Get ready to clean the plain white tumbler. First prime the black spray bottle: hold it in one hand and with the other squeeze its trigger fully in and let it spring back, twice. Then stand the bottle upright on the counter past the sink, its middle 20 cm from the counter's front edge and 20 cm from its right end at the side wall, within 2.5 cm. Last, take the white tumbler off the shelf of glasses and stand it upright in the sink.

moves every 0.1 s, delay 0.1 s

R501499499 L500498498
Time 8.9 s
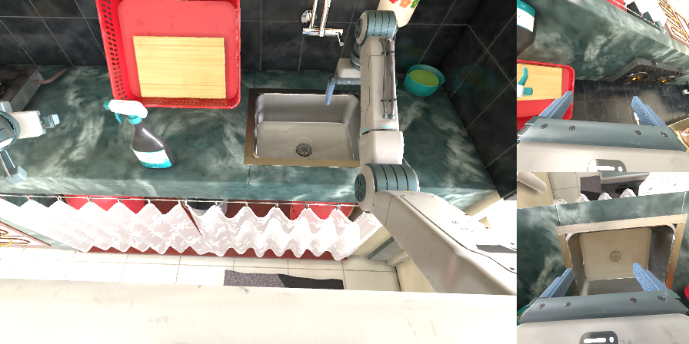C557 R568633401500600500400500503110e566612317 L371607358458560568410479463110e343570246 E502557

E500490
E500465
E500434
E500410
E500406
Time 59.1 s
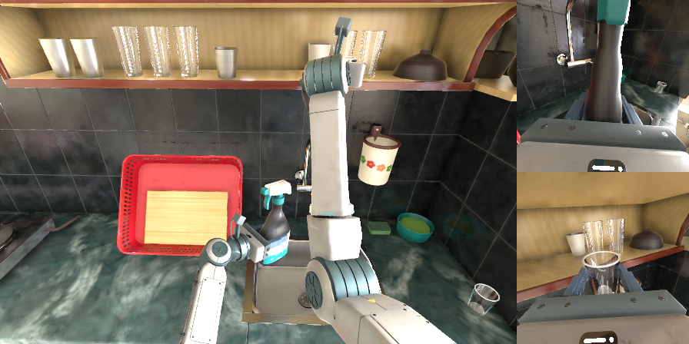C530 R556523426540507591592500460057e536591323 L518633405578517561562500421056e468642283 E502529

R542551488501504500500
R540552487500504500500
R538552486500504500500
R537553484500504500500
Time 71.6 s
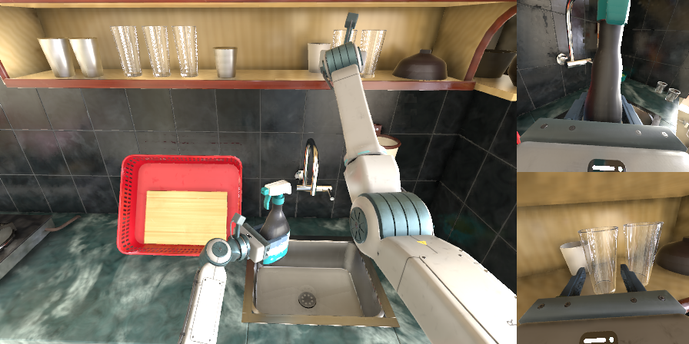C530 R563519462527507596596501473064e553565332 L518633405578517561562500421056e467642282 E502529

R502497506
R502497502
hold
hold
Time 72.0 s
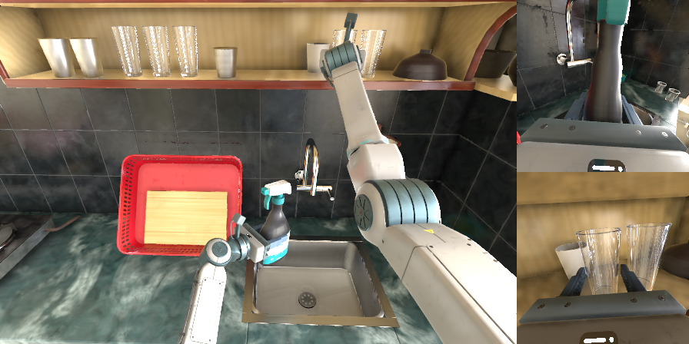C530 R564518465527507596596500473064e554559333 L518633405578517561562500421056e467642282 E502529

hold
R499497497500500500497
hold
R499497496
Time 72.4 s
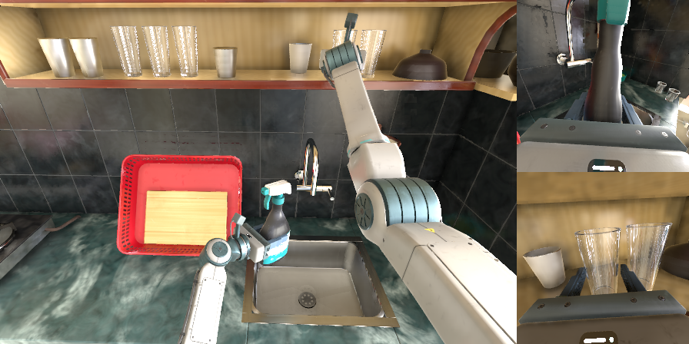C530 R564518466527507596596500473064e555558333 L518633405578517561562500421056e467642282 E502529

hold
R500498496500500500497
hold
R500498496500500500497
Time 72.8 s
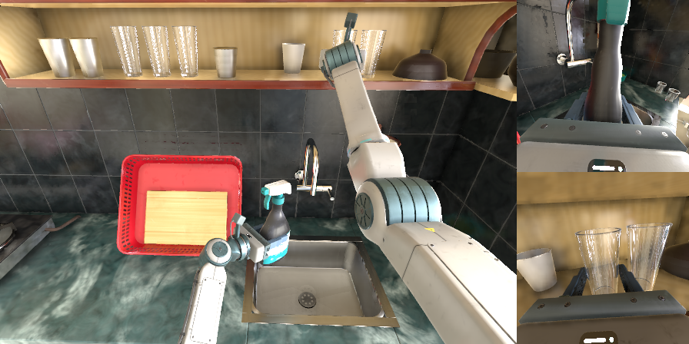C530 R564519466527507596596500473058e555558333 L518633405578517561562500421056e467642282 E502529

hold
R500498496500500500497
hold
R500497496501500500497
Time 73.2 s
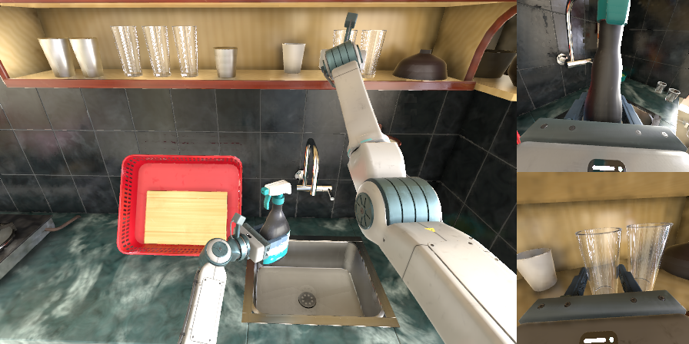C530 R564519466527507596596500473055e555558333 L518633405578517561562500421056e467642282 E502529

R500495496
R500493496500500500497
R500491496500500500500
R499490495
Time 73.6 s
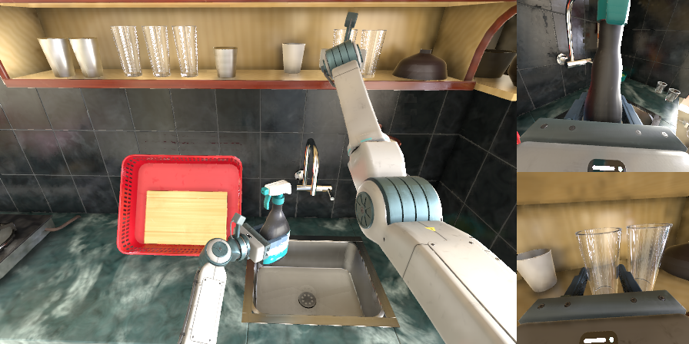C530 R564518466527507596596500473055e555558333 L518633405578517561562500421056e467642282 E502529

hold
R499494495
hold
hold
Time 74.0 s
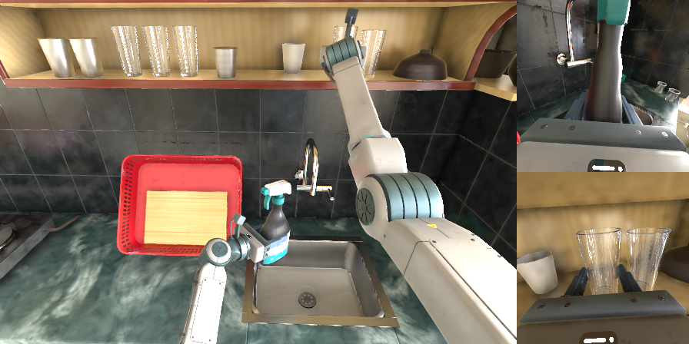C530 R564516466527507596596500473055e555556333 L518633405578517561562500421056e467642282 E502529

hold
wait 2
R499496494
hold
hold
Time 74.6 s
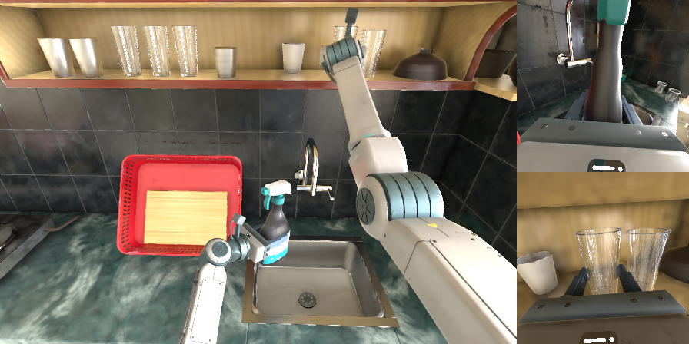C530 R564516466527507596596500473055e555556333 L518633405578517561562500421056e467642282 E502529

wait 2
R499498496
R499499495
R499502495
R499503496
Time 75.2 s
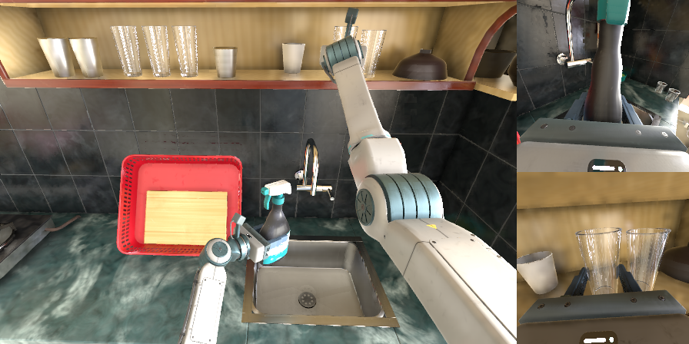C530 R564516465527507596596500473055e554557333 L518633405578517561562500421056e467642282 E502529

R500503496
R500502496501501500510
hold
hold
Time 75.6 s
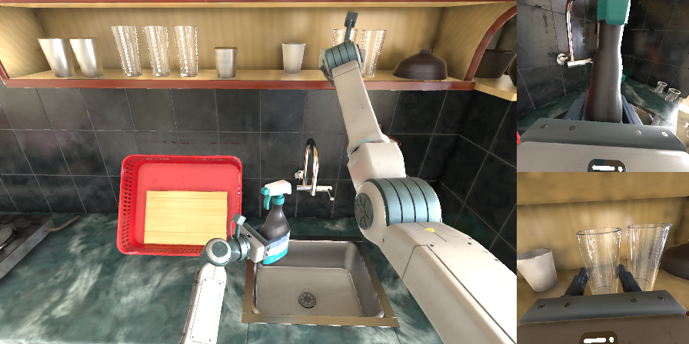C530 R564518465527507596596500473055e554559332 L518633405578517561562500421056e467642282 E502529

R499499496500500500500
R499498496 L500496498500500499500
R499498493 L500495498499500498500
R498497489 L500494498497501496500
